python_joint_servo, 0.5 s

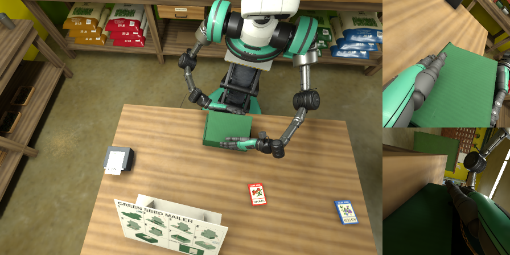R joints 28 30 -23 111 91 -60 -119, 504 -8 856, 67 59 -46, -60 79 13, 29, tips 57 103 75, 27 141 100, 4 153 102, -17 145 98, -40 121 87. L joints 68 26 -42 65 102 -90 19, 541 54 888, -75 -52 -42, -66 62 41, 29, tips 56 -104 74, 27 -144 96, 5 -153 102, -18 -144 100, -40 -123 85. Torso joints 179. Base. Camera 959 0 1778, -37 -17 -91, -35 94 -4
right.servo_j([0.494, 0.517, -0.409, 1.931, 1.582, -1.045, -2.081])
right.gripper.move(0.029)
right.move_thumb(0.057, 0.103, 0.075)
right.move_index(0.027, 0.141, 0.100)
right.move_middle(0.004, 0.153, 0.102)
right.move_ring(-0.017, 0.145, 0.098)
right.move_little(-0.040, 0.121, 0.087)
left.servo_j([1.186, 0.447, -0.739, 1.131, 1.786, -1.574, 0.335])
left.gripper.move(0.029)
left.move_thumb(0.056, -0.104, 0.074)
left.move_index(0.027, -0.144, 0.096)
left.move_middle(0.005, -0.153, 0.102)
left.move_ring(-0.018, -0.144, 0.100)
left.move_little(-0.040, -0.123, 0.085)
torso.move(0.179)
base.move(0.000, 0.000, 0.000)

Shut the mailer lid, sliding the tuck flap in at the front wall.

right.servo_j([0.470, 0.589, -0.374, 2.093, 1.572, -1.064, -1.953])
right.move_thumb(0.056, 0.104, 0.074)
right.move_index(0.027, 0.145, 0.093)
right.move_ring(-0.017, 0.145, 0.097)
right.move_little(-0.040, 0.123, 0.085)
left.servo_j([1.187, 0.445, -0.741, 1.128, 1.786, -1.578, 0.335])
left.move_index(0.026, -0.142, 0.099)
left.move_middle(0.005, -0.152, 0.102)
left.move_ring(-0.017, -0.145, 0.097)
